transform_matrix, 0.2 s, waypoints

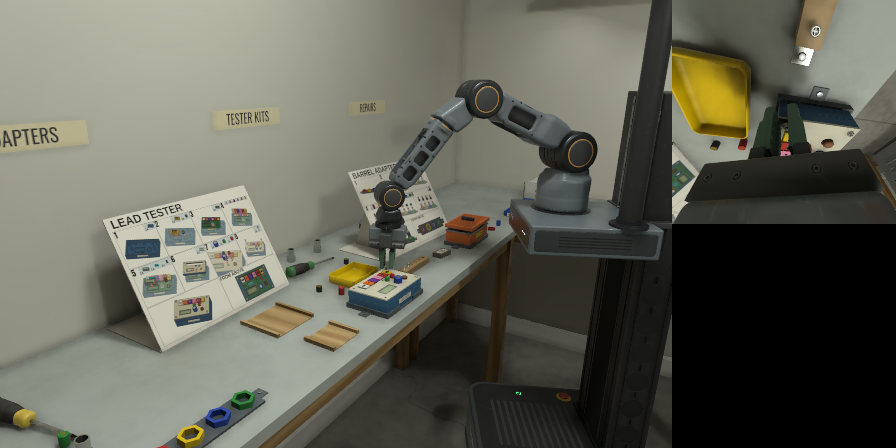R 542 191 61, 0 3 -100, -100 8 0, 13. Base. Camera 479 1469 540, 15 -95 -28, -99 -16 -1
matrix: -0.085 -0.996 0.004 0.542 -0.996 0.085 0.032 0.191 -0.033 -0.001 -0.999 0.061; gripper: 0.013
base: 0.000 0.000 0.000

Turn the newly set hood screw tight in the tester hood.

matrix: 0.664 -0.748 0.004 0.553 -0.748 -0.663 0.034 0.194 -0.022 -0.025 -0.999 0.062; gripper: 0.000
